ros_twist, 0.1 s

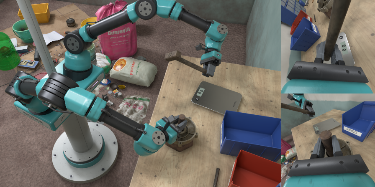R 780 -43 137, 34 93 -14, 94 -35 0, 24. L 775 291 130, 22 -87 -43, -66 19 -72, 21. Camera 966 -640 1016, -35 56 -75, 86 50 -3

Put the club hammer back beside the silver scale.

right_twist: {linear: {x: 0.000, y: -0.001, z: 0.000}, angular: {x: 0.00, y: 0.00, z: 0.00}}
right_gripper: {position: 0.000}
left_twist: {linear: {x: 0.031, y: 0.124, z: -0.047}, angular: {x: 0.34, y: -0.61, z: -0.03}}
left_gripper: {position: 0.000}
